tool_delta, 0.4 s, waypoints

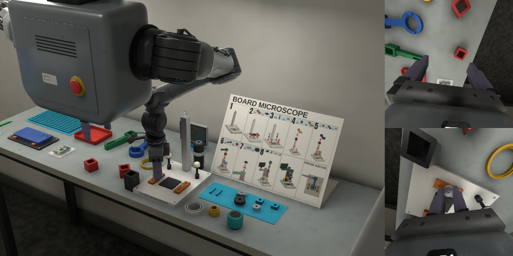R -140 875 1423, 0 100 0, -3 0 100, 23. L -369 775 1565, 0 100 0, -57 0 -82, 94. Base. Camera 914, -1 44 90, 100 2 0

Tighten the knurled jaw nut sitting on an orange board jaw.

R502496500501500604489 L500500500 B500500500
